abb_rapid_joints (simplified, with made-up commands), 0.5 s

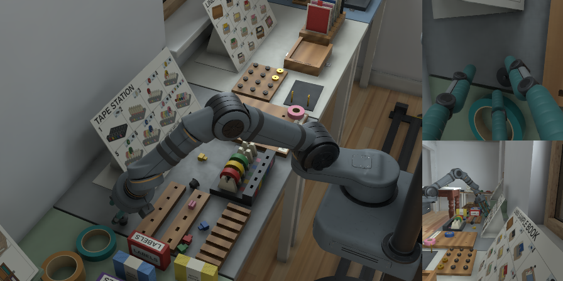R joints -12 -32 49 82 -54 50 -70, 672 287 51, 48 -17 -86, -70 -67 -26, 48. Torso joints 668. Base. Camera -16 1084 1232, 33 -67 -67, -90 -44 -1
MoveAbsJ [-12.0,-31.6,48.5,81.7,-54.5,50.0,-70.5], v10, fine, tool0;
g_MoveTo 48.3;
Set_torso [668.2];
Set_base [0.0,0.0,0.0];

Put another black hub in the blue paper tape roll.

MoveAbsJ [-11.7,-32.2,49.7,82.3,-55.3,48.6,-68.0], v30, fine, tool0;
Set_base [0.0,-0.1,0.0];
